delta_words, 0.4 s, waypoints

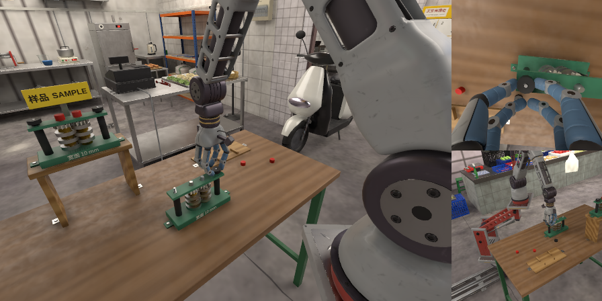R -51 395 600, 0 100 1, -68 1 -73, 24, tips 18 -21 147, 18 19 147, -18 8 143, -18 -8 144. Base. Camera 516, -1 49 87, 100 2 0

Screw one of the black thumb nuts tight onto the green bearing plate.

R right 14 away 5 cw 50 close 16t500529486i500463479m500475485r500525485 B500500500
